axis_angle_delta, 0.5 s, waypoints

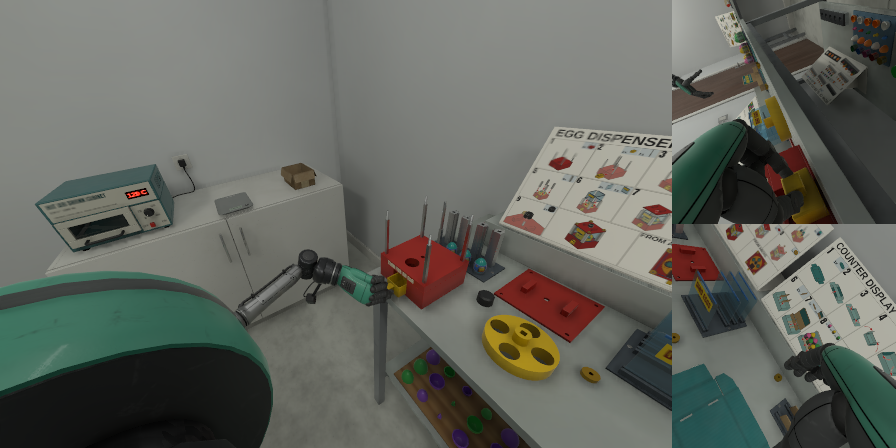R 458 -437 1085, 0 1 -100, 97 25 0, 96, tips 15 -12 123, 21 106 124, 4 106 125, -13 107 122, -28 104 102. L 512 326 835, 88 -32 -36, 34 94 1, 5, tips 18 -31 124, 17 -57 125, 6 -45 63, -10 -43 56, -22 -41 51. Base. Head 45 26. Camera 121 66 1322, 57 64 -51, 71 -70 -9

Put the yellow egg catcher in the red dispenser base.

right position: -0.1 -0.1 0.0; rotation: 0.87 -0.50 -0.01 0.1; thumb: 0.0 0.0 0.0; index: 0.0 0.0 0.0; middle: 0.0 0.0 0.0; ring: 0.0 0.0 0.0; little: 0.0 0.0 0.0
left position: 2.6 -0.8 -0.2; rotation: 0.12 -0.12 -0.99 0.3; gripper: 0.0; thumb: 0.2 -2.7 -1.0; index: 0.4 2.6 -1.2; middle: 0.0 0.1 0.0; ring: 0.0 0.0 0.0; little: 0.0 0.0 0.0
base: 0.0 0.0 0.0
